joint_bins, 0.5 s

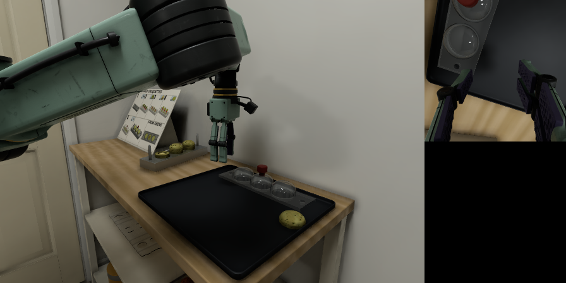R joints 57 108 -85 103 -71 91 114, 708 -26 102, 0 0 -100, -92 -39 0, 61. Torso joints 618. Base. Camera 298 -487 281, 60 76 -23, 78 -62 0

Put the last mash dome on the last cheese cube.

164 128 121 122 127 123 156 129 129 128 128 128
